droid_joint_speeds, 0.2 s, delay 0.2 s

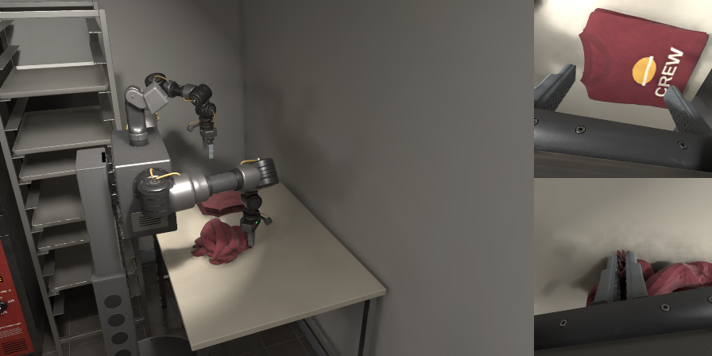R joints 91 -8 -123 87 -56 3 44, 461 19 32, 0 0 -100, -62 -78 0, 9. L joints 146 64 -136 126 -83 21 144, 382 445 301, 0 0 -100, -1 100 0, 110. Torso joints 790. Base. Camera -16 -1478 1079, 31 85 -43, 94 -34 1

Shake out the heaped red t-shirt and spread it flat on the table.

[0.39, 0.17, 0.22, 0.41, -0.04, 0.13, -0.14, 0.95, -0.01, 0.00, 0.00, -0.01, 0.01, -0.01, -0.01, 0.00, 0.002, 0.000, 0.000, 0.00]
